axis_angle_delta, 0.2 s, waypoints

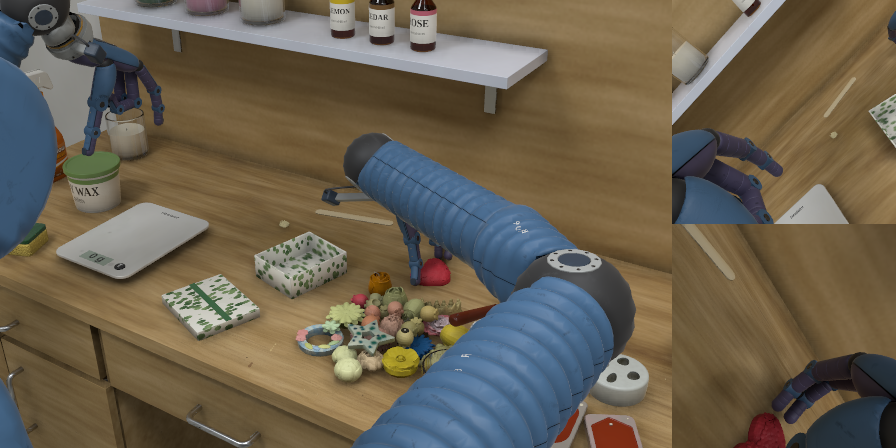R 947 91 20, 1 -25 -97, 100 -1 1, 77, tips 15 -3 142, 24 88 142, 6 88 142, -9 31 70. L 687 458 264, 0 0 -100, -100 0 0, 84, tips 15 27 139, 15 -111 142, 6 -34 81, -8 -31 71. Camera -115 -473 743, 72 50 -47, 56 -83 -3

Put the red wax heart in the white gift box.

right position: 0.1 -0.1 1.5; rotation: 0.70 -0.01 0.72 2.8; gripper: 7.7; thumb: 0.0 -0.2 -0.1; index: 0.0 0.0 0.0; middle: 0.0 0.0 0.0; ring: 0.0 0.0 0.0
left position: 0.0 0.0 0.0; rotation: 0.80 -0.58 -0.19 0.1; gripper: 8.5; thumb: 0.0 0.0 0.0; index: 0.0 0.0 0.0; middle: 0.0 0.0 0.0; ring: 0.0 0.0 0.1
